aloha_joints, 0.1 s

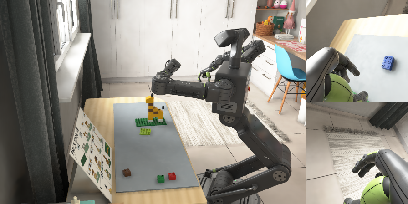R joints 50 119 -77 114 88 -26 17, 301 -557 90, 0 2 -100, 97 -24 -1, 50, tips 15 14 124, 24 79 125, 6 79 126, -10 40 66, -21 39 60. L joints 95 20 -86 108 59 -87 79, 475 -16 185, 2 0 -100, -99 16 -2, 19, tips 15 -23 124, 15 -71 125, 6 -44 72, -10 -40 65, -22 -39 59. Torso joints 304. Base. Camera -180 1697 911, 34 -85 -40, -92 -38 1
[1.655, 0.350, -1.495, 1.892, 1.024, -1.518, 1.381, 0.20, 0.015, -0.023, 0.124, 0.015, -0.071, 0.125, 0.006, -0.044, 0.072, -0.010, -0.040, 0.065, -0.022, -0.039, 0.059, 0.881, 2.080, -1.340, 1.991, 1.543, -0.462, 0.300, 0.52, 0.015, 0.014, 0.124, 0.024, 0.079, 0.125, 0.006, 0.079, 0.126, -0.010, 0.040, 0.066, -0.021, 0.039, 0.060, 0.304, 0.000, 0.000, 0.000]

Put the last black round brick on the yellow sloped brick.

[1.599, 0.217, -1.542, 1.803, 0.943, -1.527, 1.465, 0.19, 0.015, -0.023, 0.124, 0.015, -0.070, 0.125, 0.007, -0.044, 0.073, -0.010, -0.041, 0.066, -0.021, -0.039, 0.058, 0.881, 2.080, -1.340, 1.991, 1.544, -0.462, 0.300, 0.51, 0.015, 0.015, 0.124, 0.024, 0.079, 0.125, 0.006, 0.079, 0.126, -0.010, 0.040, 0.066, -0.021, 0.039, 0.060, 0.304, 0.000, 0.000, 0.000]
